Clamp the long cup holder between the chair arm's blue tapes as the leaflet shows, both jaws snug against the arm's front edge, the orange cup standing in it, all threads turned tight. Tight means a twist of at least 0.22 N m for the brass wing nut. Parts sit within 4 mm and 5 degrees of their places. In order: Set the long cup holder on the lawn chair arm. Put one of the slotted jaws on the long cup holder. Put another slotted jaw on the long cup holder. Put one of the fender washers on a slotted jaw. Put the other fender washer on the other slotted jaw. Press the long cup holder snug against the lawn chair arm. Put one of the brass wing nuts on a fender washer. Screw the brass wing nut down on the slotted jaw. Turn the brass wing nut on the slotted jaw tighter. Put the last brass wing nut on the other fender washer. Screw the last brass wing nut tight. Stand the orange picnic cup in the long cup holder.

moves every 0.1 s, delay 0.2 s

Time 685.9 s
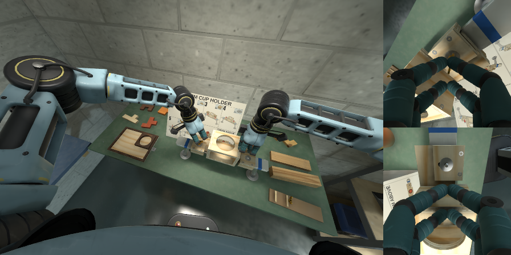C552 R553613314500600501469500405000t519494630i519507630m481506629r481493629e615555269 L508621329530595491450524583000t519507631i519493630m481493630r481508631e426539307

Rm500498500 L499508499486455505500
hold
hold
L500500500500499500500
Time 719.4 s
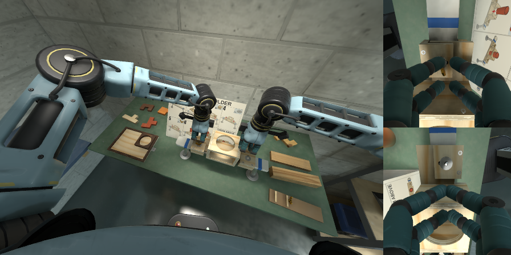C552 R552611313500600500470500405000t519494628i519504627m481506626r481496626e615554269 L508621331500600500531500595011t519514631i519486631m481486631r481514631e442536307

Rt499522483i500468469m500469472 Lt500531499i500469500m500468500r500531500
Ri500469469m500470472r500530472 Lt500518499m500480499r500520499
Rt500521483r500529472 Li500489498m500489498r500511498
Ri500470470m500471472r500528472
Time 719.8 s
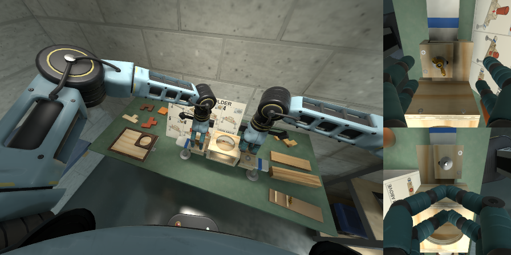C552 R552611313500600500470500405000t519495627i519504626m481506626r481496626e615554269 L508621331500600500531500595097t519558632i519445633m481445633r481555633e442536307

Rt500520485i500471473m500473475r500526475
Rt500516490i500477482m500479483r500521483
Rt500511495i500483489m500486491r500514491 L499503499i500499500
Rt500506498i500491495m500493497r500506497 L499509499
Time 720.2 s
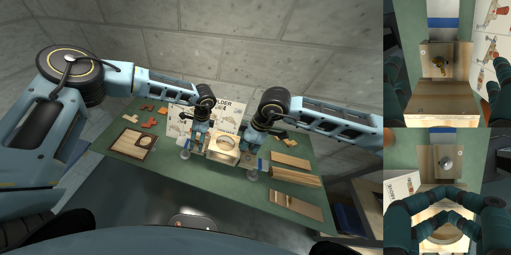C552 R552611313500600500470500405000t519494625i519503625m481505625r481496624e615554269 L508621331500600500531500595112t519566631i519435631m481435631r481565631e442536307

Rt500500502i500499501m500501502r500498502 L499514499
Rt500496504i500506504m500508505r500491505 L498515499
Rt500497503 L499515499
Rm500505503r500495503 L499515498
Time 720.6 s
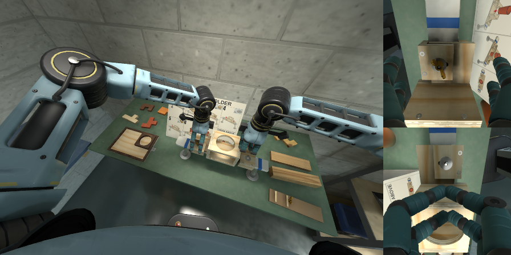C552 R552611313500600500470500405000t519493627i519504626m481507625r481495625e615554269 L508624332500600500531500595112t519566631i519434631m481435631r481565631e442537308

Rt500513493i500482490m500482491r500518491 L499515498
Rt500525484i500466474m500465475r500535475 L499516499
Rt500528480i500463467m500461468r500539468 L499516499
Rt500520487i500471477m500473480r500527480 L499515499
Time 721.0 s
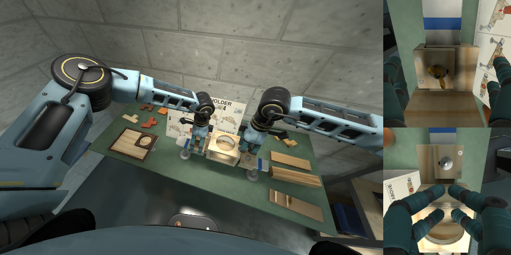C552 R552611313500600500470500405000t519492629i519507628m481511628r481491628e615554269 L508629331500600500531500595112t519566631i519434631m481435631r481565631e443540308

Rt500514491i500479485m500480487r500519487 L499512499
Rt500508496i500487492m500488494r500511494
Rt500502499i500496498m500498499r500502499
Rt500496503i500506503m500507503r500493504
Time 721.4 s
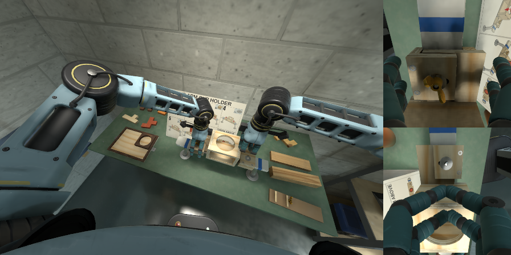C552 R552611313500600500470500405000t519494627i519504626m481506626r481496626e615554269 L508635331500600500531500595112t519566631i519434631m481435631r481565631e445544309

Rt500496502r500493503
Ri500504502
Rt500508496i500489494m500491495r500509495 Lt500497500i500504500m500504500r500496500
Rt500521488i500471480m500472482r500528481 Lt500495500i500505500m500505500r500495500
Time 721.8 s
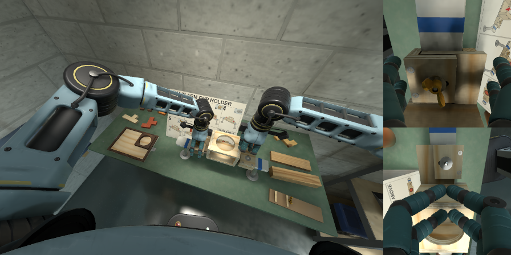C552 R552611313500600500470500405000t519491629i519508628m481510628r481492628e615554269 L508635331500600500531500595112t519566631i519434631m481435631r481565631e445544309

Rt500529480i500461466m500461468r500539467 Li500505500m500505500r500495500
Rt500523485i500469474m500470477r500529477 Lt500496500i500505500m500505500r500495500
Rt500517490i500476483m500478485r500521485 Lt500496500i500505500m500505500r500495500
Rt500511494i500484490m500486492r500513492 Lt500496500i500505500m500505500r500495500
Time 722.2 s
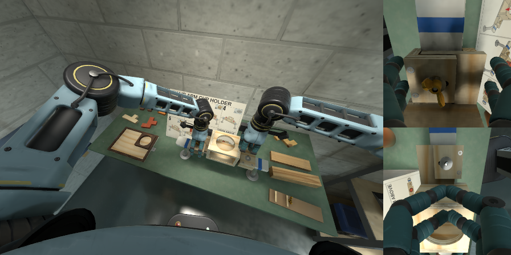C552 R552611313500600500470500405000t519494627i519504626m481506626r481496626e615554269 L508635332500600500531500595107t519562631i519438631m481439631r481561631e445544309

Rt500505498i500493496m500495498r500505498 Lt500496500i500505500m500505500r500495500
Rt500498501i500502501m500505502r500495502 Lt500496500i500505500m500505500r500496500
Rt500496502i500505502m500508503r500493503 Lt500496500i500505500m500505500r500496500
Lt500496500i500505500m500505500r500496500
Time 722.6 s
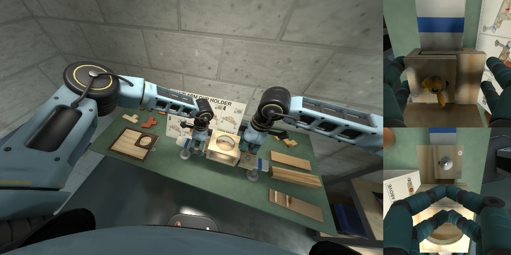C552 R552611313500600500470500405000t519494628i519504627m481506626r481495626e615554269 L508635332500600500531500595096t519557631i519444631m481445631r481555631e445544309

Rt500501500i500499500m500499500r500501500 Lt500496500i500505500m500500499r500496500
Rt500515492i500479487m500478488r500521488 Lt500501500i500501500m500501500r500499500
Rt500526482i500465471m500463472r500536472 Lt500496500i500509501m500510501r500491501
Rt500525482i500466470m500465472r500534472 Lt500489501i500519501m500520501r500482501
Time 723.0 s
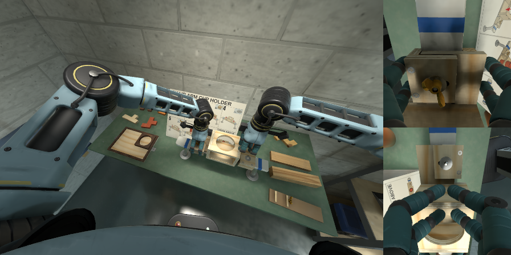C552 R552611313500600500470500405001t519491629i519508628m481512629r481490628e615554269 L508635331500600500531500595088t519552631i519448631m481448631r481552631e445544309

Rt500519488i500473479m500474481r500525481 Lt500483501i500527500m500528500r500473500
Rt500513493i500481487m500482489r500518489
Rt500507497i500489494m500491495r500509495
Rt499500500i500498499m500499500r500501500
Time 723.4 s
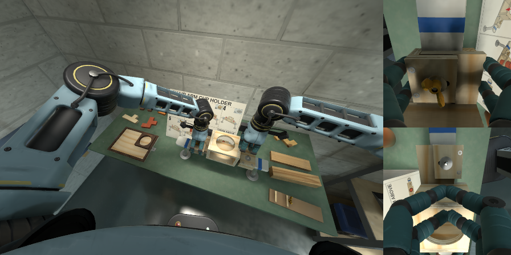C552 R552611313500600500470500405000t519494628i519504626m481506626r481495626e615554269 L508635332500600500531500595084t519550632i519450631m481450631r481550632e445544309

Rt500496502i500505503m500507503r500493503
Rt500496502m500507503r500493503
hold
Rt500510495i500486492m500487493r500513493 Lt500489500i500519500m500519500r500481500
Rt500523486i500469478m500469479r500531479 Lt500496501i500506501m500506501r500494501
Rt500529479i500462466m500461467r500538467 Lt500501500i500499500m500499500r500501500
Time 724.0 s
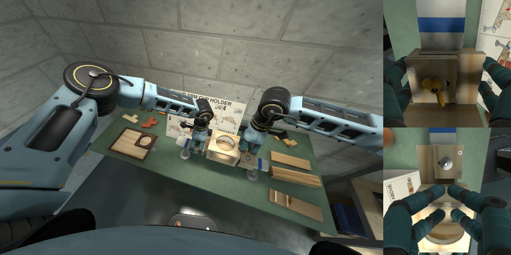C552 R552611313500600500470500405002t519490630i519508629m481513629r481489629e615554269 L508635332500600500531500595084t519550632i519450631m481450631r481550632e445544309

Rt500526482i500466469m500467472r500532472 Lt500503500i500497500m500497500r500503500
Rt500525482i500467469m500468472r500531472 Lt500505500i500495500m500495500r500505500
Rt500524482i500468469m500469472r500530472 Lt500515500i500486500m500485500r500515500
Rt500523482m500470472r500529472 Lt500513500i500486500r500513500
Ri500470470 Li500491500m500490500
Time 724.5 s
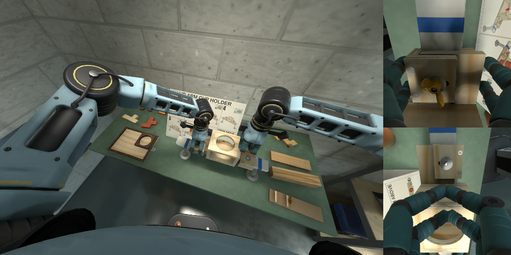C552 R552611313500600500470500405000t519494627i519503626m481506626r481496626e615554269 L508635332500600500531500595091t519553631i519446631m481446631r481553632e445544309

Rt500522483m500471473r500528473 Lm500497499r500503499
Ri500471471m500472473r500527473
Rt500517489i500476480m500478482r500522482 Lm500501500
Rt500513493i500483487m500484489r500515489
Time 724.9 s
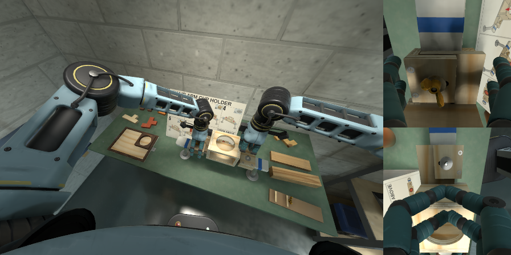C552 R552611313500600500470500405000t519494626i519503624m481506625r481496624e615554269 L508635332500600500531500595112t519566631i519434631m481434631r481566631e445544309

Rt500507497i500490494m500492496r500508496
Rt500502501i500497500m500500501r500499501
Rt500496503i500506504m500509505r500491505
hold
Rm500506503
Rt500511495i500484492m500485493r500515493
Rt500524485i500468476m500467477r500533477
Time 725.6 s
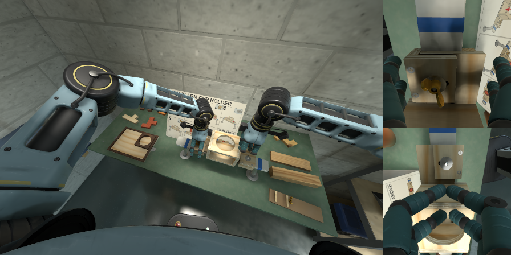C552 R552611313500600500470500405000t519491629i519507628m481512628r481490628e615554269 L508635332500600500531500595112t519566631i519434631m481434631r481566631e445544309

Rt500529480i500462467m500461468r500539468
Rt500522486i500470476m500473479r500527479
Rt500516491i500478484m500481487r500519487 L499498498t500494500i500506500m500506500r500494500
R499495499t500509496i500486492m500489494r500511494 L499490499t500488500i500512500m500512500r500488500
R499492499t500503499i500494497m500497499r500502499 L498481499m500512500r500488500
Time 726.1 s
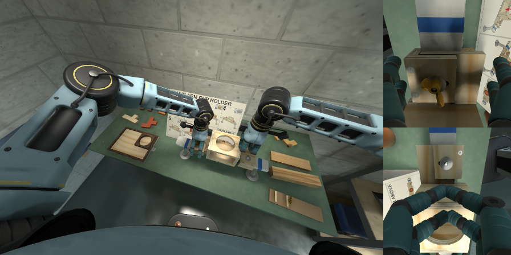C552 R552611313500600500470500405000t519495627i519504626m481506625r481496625e615554269 L508635332500600500531500595112t519566631i519434631m481434631r481566631e445544309

R499492498t500497502i500504502m500507503r500493503 L497474499t500490499i500510499m500511499r500489499
R499497498t500496502i500505503m500508504r500492504 L495473498500498500500t500490500i500510500m500511500r500489500
R499504498i500504502 L494473499499493501500t500489500i500511500m500511500r500488500
R499510499t499505498i500494497m500495498r500505498 L492474499498488501500t500489500i500511500m500512500r500487500
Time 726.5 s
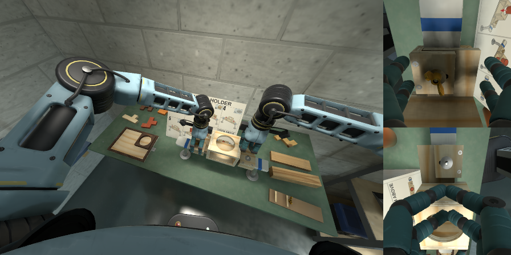C552 R552609313500600500470500405000t519493629i519505627m481508626r481494626e615553269 L508630331500600500531500595092t519554632i519445632m481446631r481554631e443541308

R499514499t499519489i500475483m500474484r500525484 L492474500497484501500t500489500i500511500m500512500r500488500e496486497
R499514499t500529480i500462468m500461469r500538468 L492476499497482501500t500489500i500511500m500511500r500488500
R499510499t500525482i500467471m500468474r500531474 L493478499496481502500t500489500i500511500m500512500r500488500
Rt500518488i500474480m500476483r500523483 L493480499496481501500t500488500i500511500m500512500r500488500
